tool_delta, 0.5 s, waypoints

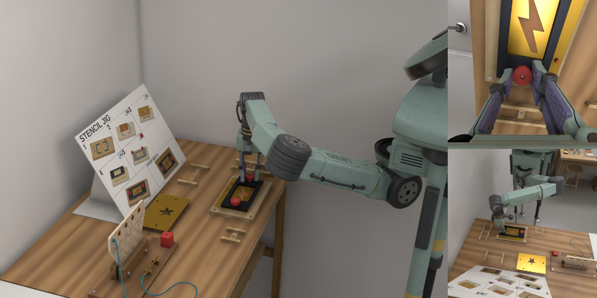R 89 994 1691, 0 100 0, -99 0 16, 28. Base. Camera 1048, 0 47 88, 100 -1 0

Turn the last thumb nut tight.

R500500500500500586493 B499500500
